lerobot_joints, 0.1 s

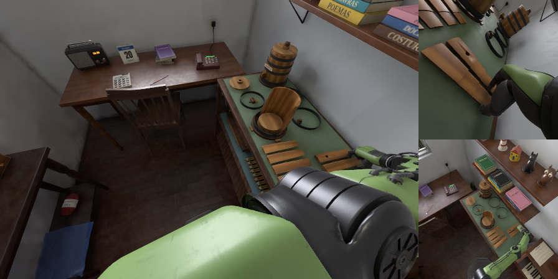R joints -46 68 27 41 63, 91 -791 821, -6 -30 -95, 99 -17 -1, 24, tips 15 19 124, 16 74 125, 6 44 74, -10 40 66. Torso joints 725. Base. Camera 114 -29 1467, 50 -22 -84, -41 -91 0
{"j1.pos": -46.1, "j2.pos": 67.7, "j3.pos": 27.3, "j4.pos": 41.2, "j5.pos": 63.4, "grip.pos": 25, "thumb_x.pos": 15.3, "thumb_y.pos": 19.4, "thumb_z.pos": 123.9, "index_x.pos": 15.5, "index_y.pos": 73.6, "index_z.pos": 125.0, "middle_x.pos": 6.4, "middle_y.pos": 43.9, "middle_z.pos": 73.6, "ring_x.pos": -9.9, "ring_y.pos": 40.3, "ring_z.pos": 65.8, "t1.pos": 724.8, "forward.pos": 0.0, "left.pos": 0.0, "turn_left.pos": 0.0}

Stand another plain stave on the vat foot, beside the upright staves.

{"j1.pos": -44.7, "j2.pos": 66.6, "j3.pos": 28.1, "j4.pos": 38.7, "j5.pos": 60.8, "grip.pos": 28, "thumb_x.pos": 14.3, "thumb_y.pos": 18.0, "thumb_z.pos": 124.3, "index_x.pos": 14.4, "index_y.pos": 75.4, "index_z.pos": 125.4, "middle_x.pos": 6.4, "middle_y.pos": 43.9, "middle_z.pos": 74.0, "ring_x.pos": -9.9, "ring_y.pos": 40.3, "ring_z.pos": 66.6, "t1.pos": 724.8, "forward.pos": 0.0, "left.pos": 0.0, "turn_left.pos": 0.0}
